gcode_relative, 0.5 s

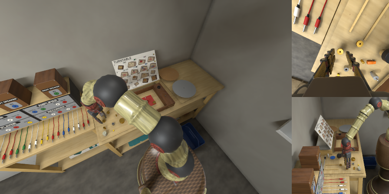R 548 345 63, -1 -1 -100, 54 -84 0, 41. Base. Camera 46 168 899, 54 -25 -80, -41 -91 1

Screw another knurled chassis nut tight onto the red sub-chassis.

G91 G1 X-1.0 Y0.8 Z-7.1 A-0.1 B-0.1 C0.3 S40.9
